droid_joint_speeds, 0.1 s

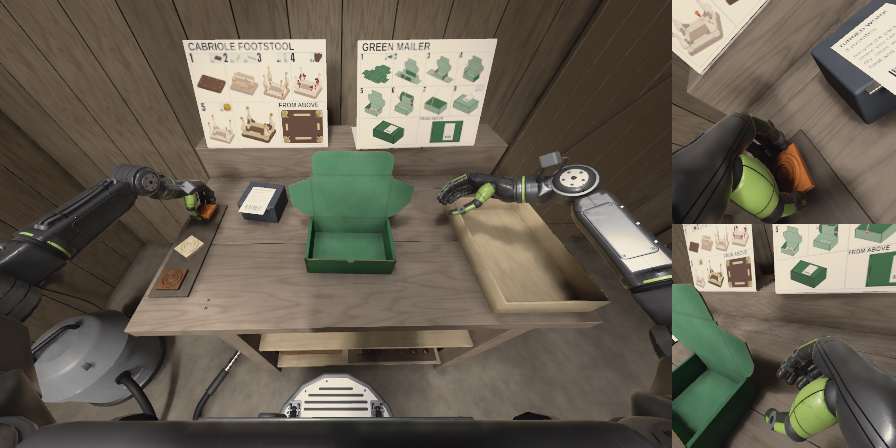R joints 38 60 -28 84 113 -63 5, 514 -286 1014, -17 75 -64, 97 23 1, 37, tips 15 21 124, 21 73 125, 4 73 125, -12 73 122, -27 76 109. L joints 61 57 -63 70 73 -50 3, 606 414 904, 1 0 -100, -99 14 -1, 52, tips 16 -13 124, 22 -79 125, 4 -80 125, -12 -75 121, -27 -74 109. Torso joints 444. Base. Head 0 49. Camera 102 0 1410, 66 0 -75, 0 -100 0

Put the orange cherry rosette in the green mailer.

[0.01, 0.00, 0.00, 0.00, 0.00, 0.00, 0.00, 0.61, 0.000, 0.000, 0.000, 0.000, 0.000, 0.000, 0.000, 0.000, 0.000, 0.000, 0.000, 0.000, 0.000, 0.000, 0.000, 0.11, 0.05, 0.06, 0.09, 0.01, -0.18, 0.03, 0.62, -0.005, 0.041, 0.026, 0.000, -0.025, 0.010, -0.004, -0.019, 0.010, 0.000, 0.000, 0.000, 0.000, 0.000, 0.000, 0.000, 0.000, 0.000, 0.00, 0.00, 0.00]
